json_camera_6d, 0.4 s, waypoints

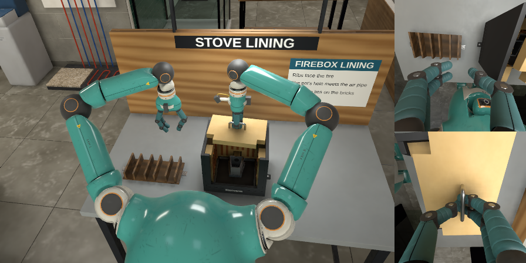R 148 -22 1180, 7 75 65, 16 -65 74, 0, tips 0 -1 142, 12 3 144, -12 2 145. L -93 -17 1188, 8 74 66, 98 5 -17, 29, tips 0 23 145, 12 -23 147, -12 -22 146. Base. Camera 1038, -7 -75 -66
{"right": {"position": [0.148, -0.022, 1.180], "rotation": [-0.984, -0.058, 0.167, 0.164, -0.654, 0.739], "gripper": 0.000, "thumb": [0.000, -0.001, 0.142], "index": [0.012, 0.003, 0.144], "middle": [-0.012, 0.002, 0.145]}, "left": {"position": [-0.093, -0.017, 1.188], "rotation": [0.163, -0.666, 0.728, 0.983, 0.050, -0.174], "gripper": 0.029, "thumb": [0.000, 0.023, 0.145], "index": [0.012, -0.023, 0.147], "middle": [-0.012, -0.022, 0.146]}, "base": [0.000, 0.000, 0.000]}

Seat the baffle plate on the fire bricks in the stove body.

{"right": {"position": [0.147, -0.019, 1.180], "rotation": [-0.988, -0.034, 0.153, 0.138, -0.654, 0.743], "gripper": 0.001, "thumb": [0.000, 0.016, 0.130], "index": [0.012, -0.012, 0.136], "middle": [-0.012, -0.015, 0.135]}, "left": {"position": [-0.093, -0.017, 1.187], "rotation": [0.164, -0.667, 0.727, 0.983, 0.049, -0.176], "gripper": 0.029, "thumb": [0.000, 0.023, 0.145], "index": [0.012, -0.023, 0.146], "middle": [-0.012, -0.022, 0.146]}, "base": [0.000, 0.000, 0.000]}
